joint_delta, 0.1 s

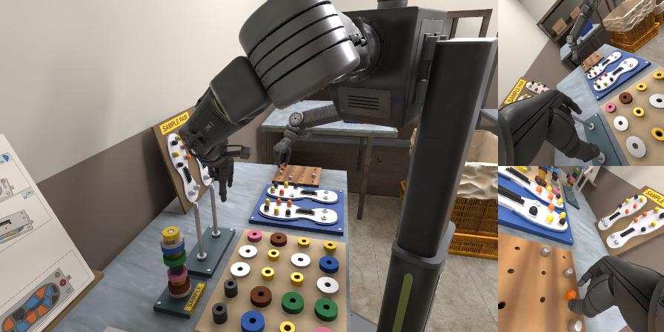R joints 31 38 -47 66 89 -57 -76, 498 -233 43, 0 0 -100, 26 96 1, 14, tips 13 21 105, 12 58 105, 5 36 62, -8 33 55, -18 32 50. L joints 72 114 -105 133 108 -36 -59, 263 341 238, 0 0 -100, -54 84 0, 38, tips 13 -5 104, 12 -73 105, 5 -36 63, -9 -33 55, -18 -33 50. Torso joints 876. Base. Camera -195 779 572, 61 -69 -40, -76 -65 -3

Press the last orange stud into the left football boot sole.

R500500500500499501500499t500500500i500500500m500499499r500500500l501500499 L500500500500500500500499t500501500i500499500m500500500r500500500l500500500 B500500500
